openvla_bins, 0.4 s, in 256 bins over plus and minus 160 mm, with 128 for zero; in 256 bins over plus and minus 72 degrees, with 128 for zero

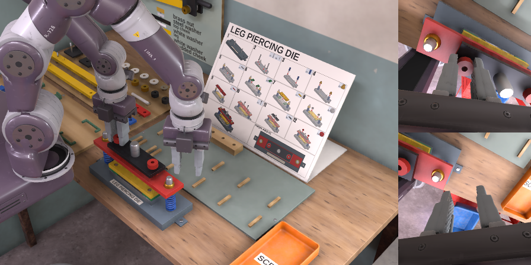R -24 76 1150, 0 79 61, 99 10 -13, 36. L -201 12 1305, 0 79 61, 87 29 -38, 23. Base. Camera 934, 0 -79 -61

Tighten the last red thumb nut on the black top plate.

128 128 128 128 128 128 99 128 128 128 129 193 178 0 128 128 128
